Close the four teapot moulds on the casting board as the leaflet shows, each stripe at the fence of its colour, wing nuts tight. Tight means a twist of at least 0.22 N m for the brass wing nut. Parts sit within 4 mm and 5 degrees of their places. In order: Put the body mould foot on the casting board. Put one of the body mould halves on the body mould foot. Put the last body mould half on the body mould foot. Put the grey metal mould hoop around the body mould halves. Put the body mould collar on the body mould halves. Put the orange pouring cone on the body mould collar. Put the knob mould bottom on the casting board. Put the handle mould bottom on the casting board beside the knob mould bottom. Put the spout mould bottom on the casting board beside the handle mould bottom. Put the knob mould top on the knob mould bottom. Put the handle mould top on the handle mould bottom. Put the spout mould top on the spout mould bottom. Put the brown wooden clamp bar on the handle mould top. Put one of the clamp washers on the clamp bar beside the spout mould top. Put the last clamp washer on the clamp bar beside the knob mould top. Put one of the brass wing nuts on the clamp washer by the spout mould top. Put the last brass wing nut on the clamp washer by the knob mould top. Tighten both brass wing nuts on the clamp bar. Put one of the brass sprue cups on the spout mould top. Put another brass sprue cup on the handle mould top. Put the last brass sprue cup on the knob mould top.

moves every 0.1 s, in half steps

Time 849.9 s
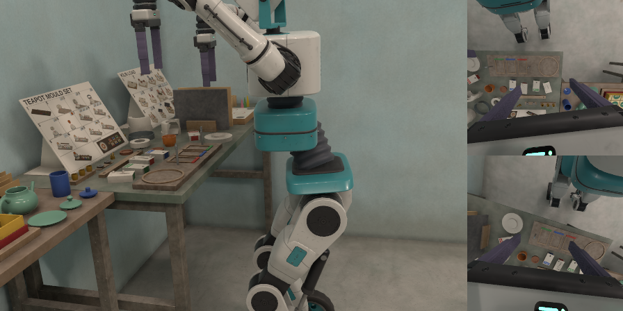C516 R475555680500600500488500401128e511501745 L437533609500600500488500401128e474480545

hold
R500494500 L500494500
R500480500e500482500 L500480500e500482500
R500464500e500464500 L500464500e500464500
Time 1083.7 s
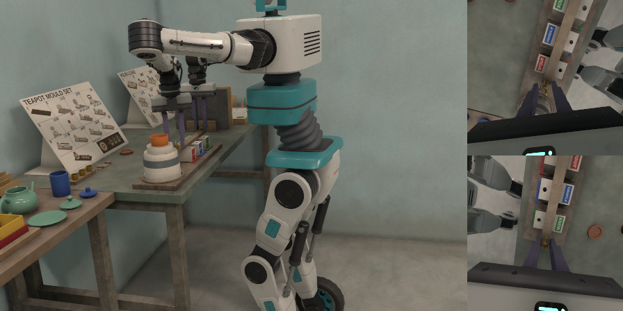C516 R463600693500600500402500521016e503532757 L446600632500600500598500518024e443508561

R498500499500502500477 L500500500500500500466
hold
R500500500500504500500 L500500500499504502500
R500500500500526500500 L500500500499520502500
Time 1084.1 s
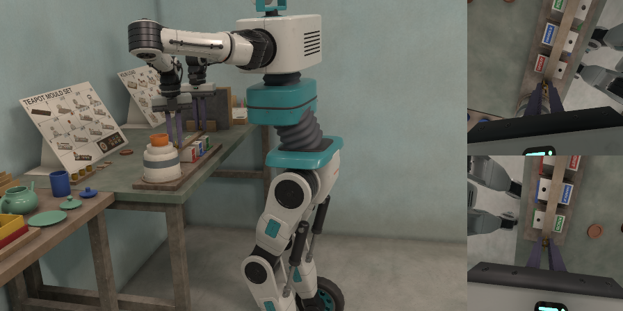C516 R463600693500600500403500525016e503532757 L446600633500600500599500516016e443508562

R500500500500552500500 L500500500500538500500
R500500500500580500500 L500500500500560500500
R500500500500602500500 L500500500500576500500e500492504
R500500500500610500500 L500500500500582500500
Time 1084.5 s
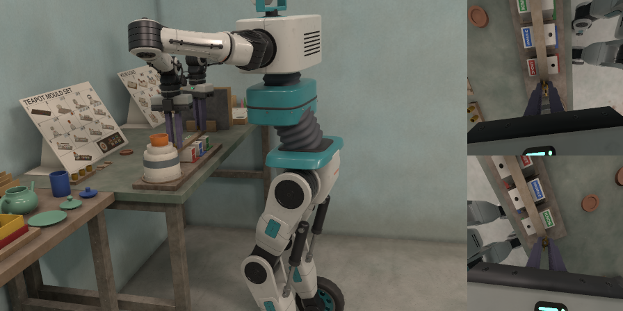C516 R463600693500600500438500578016e503534756 L446600633500600500595500469016e443507562

R500500500500612500500 L500500500500584500500
R500500500500612500500 L500500500500584500500
R500500500500612500500 L500500500500584500500
R500500500500612500500 L500500500500584500500e500496500
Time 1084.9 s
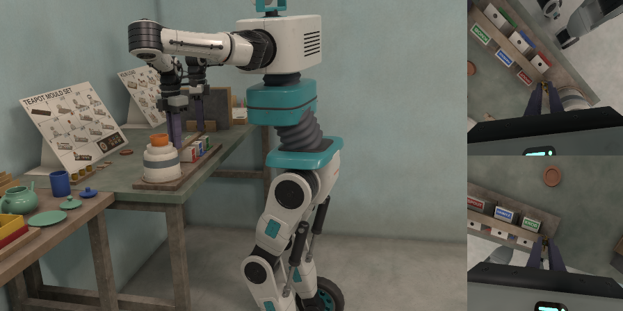C516 R463600693500600500517500599016e503537756 L446600633500600500558500419015e443508562

R500498500500610500500 L500500500500580500500
R500498500500592500500 L500500500500568500500
R500500500500572500500 L500500500500554500500
R500500500500560500500 L500500500498546499500
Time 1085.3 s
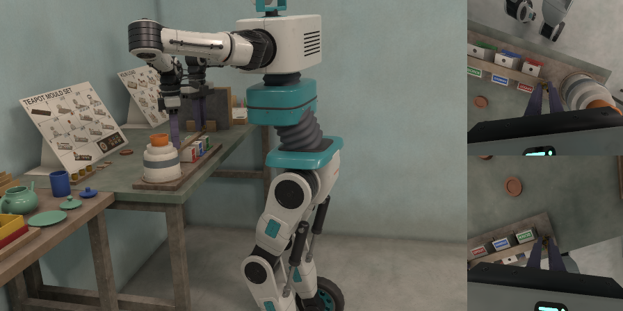C516 R463600693500600500572500569015e503539756 L446600633500600500516500401015e443508561

R500500500500556500500 L500500500498544499500
R500500500500550500500 L500500500500538500500
R500500500500540500500 L500500500500532500500e500496500
R500500500500524500500 L500500500500520500500
